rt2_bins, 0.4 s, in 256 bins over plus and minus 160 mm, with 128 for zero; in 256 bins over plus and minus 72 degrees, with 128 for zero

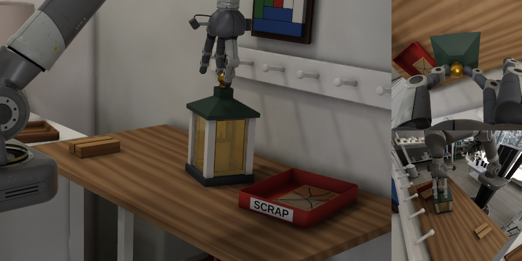R 701 0 281, 0 -1 -100, 46 89 0, 27, tips 0 -26 175, 30 109 169, 0 24 177, -30 108 169. Camera -472 -1191 561, 65 72 -25, 75 -66 4

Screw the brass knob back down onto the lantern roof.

0 128 128 128 128 128 51 236 128 126 129 128 126 129 128 130 129 128 121 131
